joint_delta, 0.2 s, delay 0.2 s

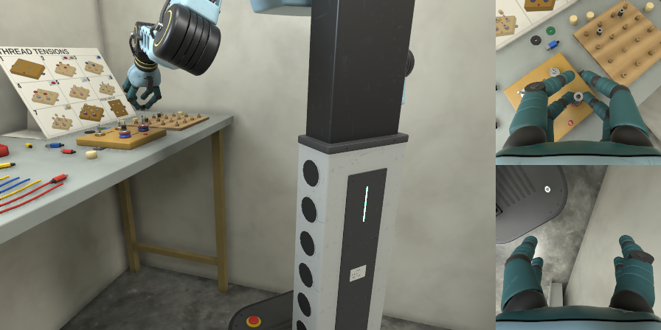R joints -11 5 -11 25 -51 -1 88, 133 -260 528, 22 -1 -98, 88 -42 20, 112, tips 19 -66 131, 19 66 131, -19 66 131, -19 -66 131. L joints -37 20 18 132 20 -59 100, 385 365 949, 64 9 -76, 14 -99 0, 9, tips 19 13 131, 19 -13 131, -19 -13 131, -19 14 132. Torso joints 830. Base. Camera -653 503 1076, 86 -40 -31, -42 -91 -1

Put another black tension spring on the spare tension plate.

R494512459516527488514500t500500500i500500500m500500500r500500500 L478496505495493524509501t500500500i500500500m500504499r500496499 T499 B500500500
